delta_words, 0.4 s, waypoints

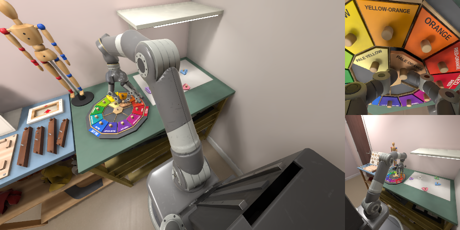R -303 496 499, 1 94 -35, 100 0 3, 15, tips 0 -21 176, 30 111 168, 0 18 178, -30 109 168. Base. Camera 556, 0 79 61, 100 0 0

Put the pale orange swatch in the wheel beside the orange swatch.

R down 10 away 1 tipnear 1 close 8t500503499i500505496m500496499r500501500 B500500500
